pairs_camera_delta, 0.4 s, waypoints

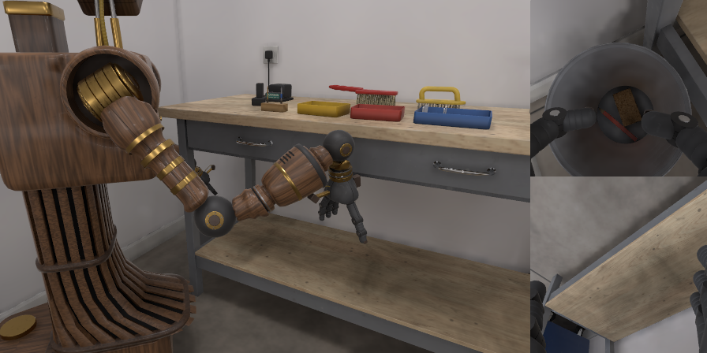R 216 130 944, 16 88 44, -44 -34 83, 126, tips 0 -75 145, 23 74 147, 0 74 147, -23 74 147. L -287 80 1918, 45 63 64, 50 42 -76, 35, tips 0 27 129, 23 -103 129, 0 -25 130, -23 -100 132. Camera 1075, 0 -95 -32

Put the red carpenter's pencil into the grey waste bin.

R: position x=+0 y=-4 z=-1 rotation rx=+0.0 ry=+0.0 rz=-0.1 index index_x=+0 index_y=+0 index_z=+0 middle middle_x=+0 middle_y=+0 middle_z=+0 ring ring_x=+0 ring_y=+0 ring_z=+0 | L: position x=+0 y=-4 z=-1 rotation rx=-0.2 ry=+0.0 rz=+0.0 grip=+1 thumb thumb_x=+0 thumb_y=+0 thumb_z=+1 index index_x=+0 index_y=+1 index_z=+0 middle middle_x=+0 middle_y=+0 middle_z=+1 ring ring_x=+0 ring_y=-4 ring_z=-4
